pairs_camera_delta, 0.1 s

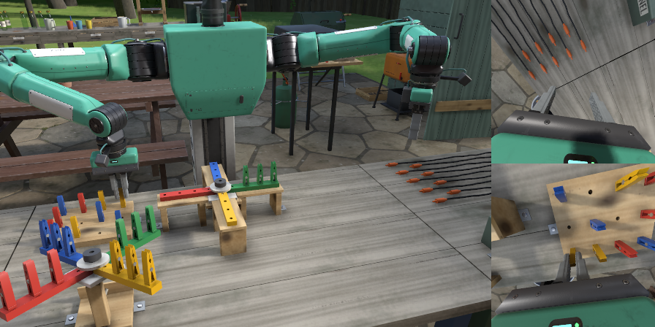R -332 79 993, 1 89 46, -97 11 -21, 11. L 456 -91 1006, 2 89 45, -42 41 -81, 68. Base. Camera 566, -1 -90 -44

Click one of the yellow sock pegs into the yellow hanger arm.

R: position x=+2 y=-10 z=-6 rotation rx=+0.0 ry=+0.0 rz=-0.1 grip=-11 | L: position x=+0 y=+0 z=+0 rotation rx=+0.0 ry=+0.0 rz=+0.1 | base forward=+0 left=+0 turn_left=+0.0
